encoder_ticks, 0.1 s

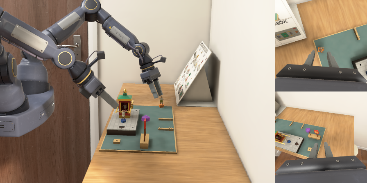R joints 81 26 70 122 122 -13 5, 481 -296 184, 66 23 -71, 34 -94 1, 21. L joints 23 49 21 83 139 -32 -7, 625 253 69, 38 -16 -91, -39 -92 0, 41. Torso joints 522. Base. Camera 627 -1510 550, -5 96 -26, 100 6 1
2966,2339,2848,3436,3432,1895,2100,21,2309,2601,2285,2994,3634,1689,1967,41,522,0,0,2048

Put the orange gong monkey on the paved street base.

2965,2339,2847,3435,3431,1895,2101,21,2309,2621,2283,2981,3628,1694,1964,41,522,0,0,2048
